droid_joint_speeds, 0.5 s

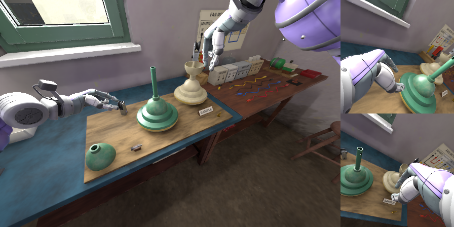R joints 131 58 -61 109 -104 97 -134, 536 -243 293, 0 0 -100, 100 0 0, 9, tips 15 30 124, 15 64 125, 6 44 74, -10 40 66. L joints 106 59 -75 107 76 -28 75, 602 93 155, 5 -84 -54, -100 -8 3, 23, tips 15 -20 124, 15 -74 125, 7 -43 74, -10 -40 66. Torso joints 293. Base. Camera 202 -22 422, 72 -20 -67, -26 -97 0

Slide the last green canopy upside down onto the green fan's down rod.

[0.00, 0.00, 0.00, 0.00, 0.00, 0.00, 0.00, 0.90, 0.000, 0.000, 0.000, 0.000, 0.000, 0.000, 0.000, 0.000, 0.000, 0.000, 0.000, 0.000, -1.26, 0.34, 0.99, -0.05, 1.99, 0.14, -2.11, 0.76, 0.000, 0.000, 0.000, 0.000, 0.000, 0.000, 0.000, 0.000, 0.000, 0.000, 0.000, 0.000, 0.001, 0.000, 0.000, 0.000]
